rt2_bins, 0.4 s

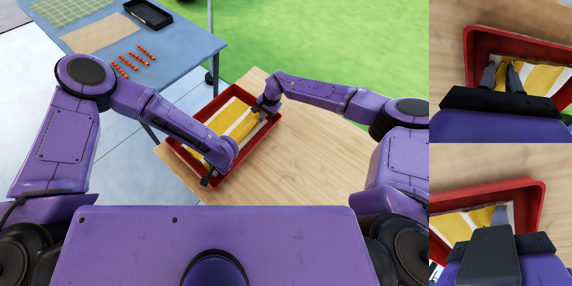R 551 -227 26, 0 -1 -100, -67 -74 1, 0. L 305 -4 30, 8 9 -99, 67 74 12, 26. Base. Head 0 64. Camera 111 0 659, 44 0 -90, 0 -100 0

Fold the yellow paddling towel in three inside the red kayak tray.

0 128 128 128 128 128 128 254 129 129 127 139 118 128 196 128 128 128 128 128
